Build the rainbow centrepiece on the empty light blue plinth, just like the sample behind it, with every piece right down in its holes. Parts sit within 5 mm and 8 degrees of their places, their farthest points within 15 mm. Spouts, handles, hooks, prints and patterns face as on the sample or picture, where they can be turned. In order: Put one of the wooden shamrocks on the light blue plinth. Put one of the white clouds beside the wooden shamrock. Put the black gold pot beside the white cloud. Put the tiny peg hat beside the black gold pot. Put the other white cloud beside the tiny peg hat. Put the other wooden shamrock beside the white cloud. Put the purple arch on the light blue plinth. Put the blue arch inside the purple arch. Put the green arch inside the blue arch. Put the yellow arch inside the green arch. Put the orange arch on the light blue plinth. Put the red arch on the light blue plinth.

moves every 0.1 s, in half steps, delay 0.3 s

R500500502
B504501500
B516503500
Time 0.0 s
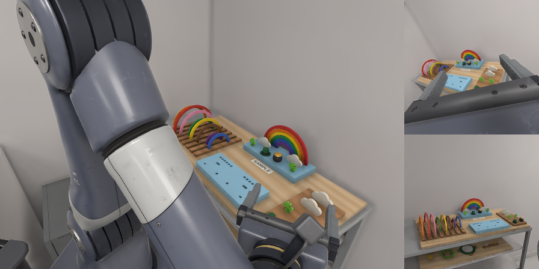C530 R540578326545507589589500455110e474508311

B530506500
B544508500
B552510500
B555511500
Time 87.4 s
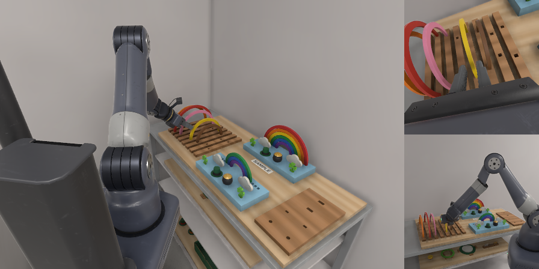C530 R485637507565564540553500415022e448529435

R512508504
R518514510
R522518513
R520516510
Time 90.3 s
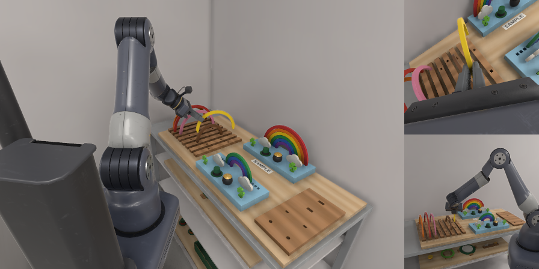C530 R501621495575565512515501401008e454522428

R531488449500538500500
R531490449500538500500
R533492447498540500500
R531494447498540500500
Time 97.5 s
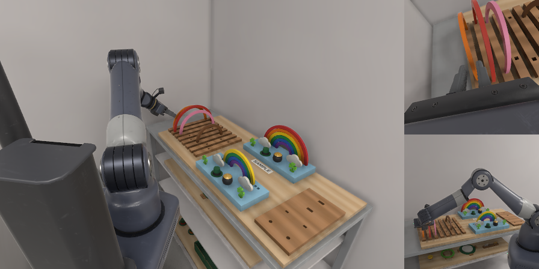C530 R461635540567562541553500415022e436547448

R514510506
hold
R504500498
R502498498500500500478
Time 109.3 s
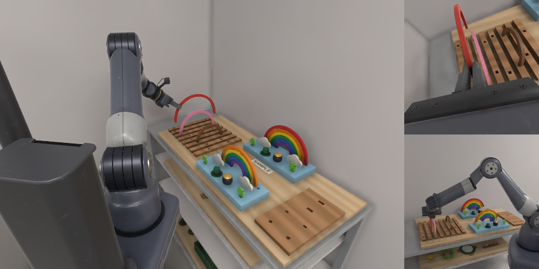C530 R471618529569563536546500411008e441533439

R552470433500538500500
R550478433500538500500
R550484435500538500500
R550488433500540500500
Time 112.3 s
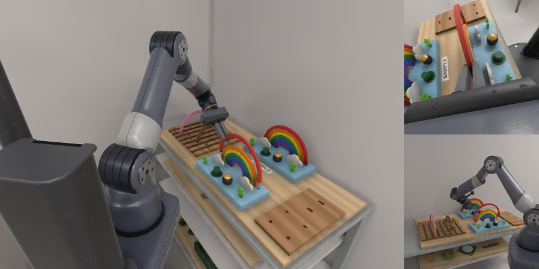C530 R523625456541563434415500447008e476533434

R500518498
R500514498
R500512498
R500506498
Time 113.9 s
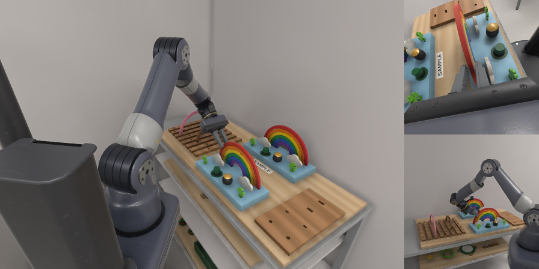C530 R523633457541563434415501447018e477537438

R468428489
R465424469
R463424457
R465432455
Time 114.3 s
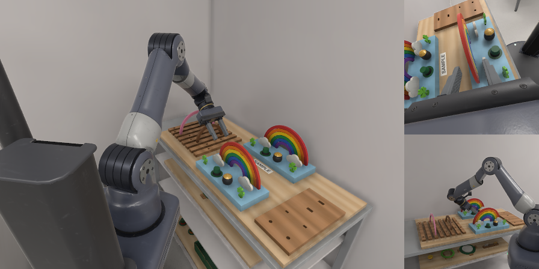C530 R519623460541563434415501447049e473533436

R471442461
R481460474
R488476484
R496490492
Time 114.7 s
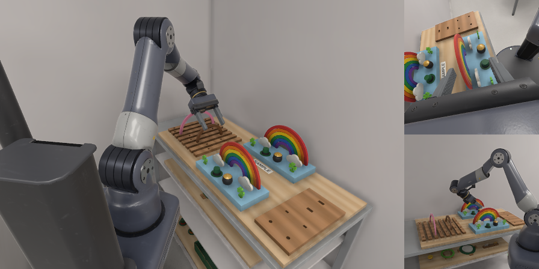C530 R511607453541563434415501447070e467521424

hold
hold
hold
hold
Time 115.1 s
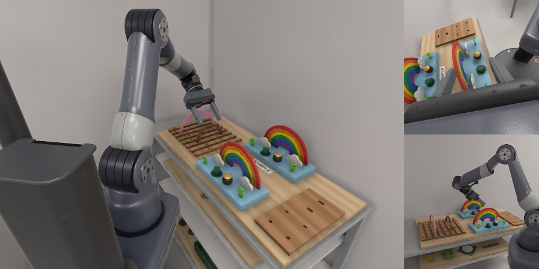C530 R508601449541563434415501447070e464518419

hold
hold
hold
hold
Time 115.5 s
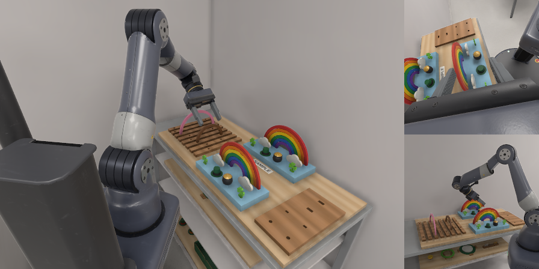C530 R508602449541563434415501448070e465518419

hold
hold
hold
hold
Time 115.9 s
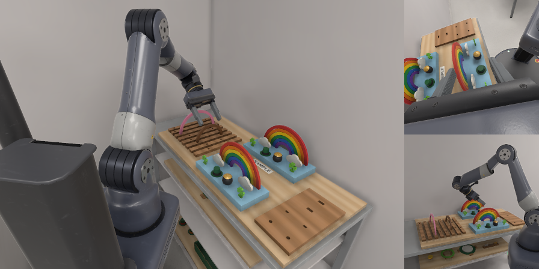C530 R508602449541563434415501448070e465518419

done
